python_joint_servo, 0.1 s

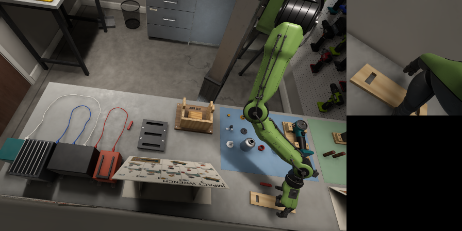R joints 8 36 67 -61 66, 455 -548 57, -1 -4 -100, 39 -92 3, 96, tips 15 -10 124, 24 103 125, 7 104 125, -10 40 66. Torso joints 927. Base. Camera 14 -888 940, -20 43 -88, 84 54 7
arm.servo_j([0.146, 0.629, 1.176, -1.068, 1.148])
arm.gripper.move(0.096)
arm.move_thumb(0.015, -0.010, 0.124)
arm.move_index(0.024, 0.103, 0.125)
arm.move_middle(0.007, 0.104, 0.125)
arm.move_ring(-0.010, 0.040, 0.066)
torso.move(0.927)
base.move(0.000, 0.000, 0.000)

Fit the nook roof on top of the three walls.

arm.servo_j([0.178, 0.618, 1.094, -1.023, 1.159])
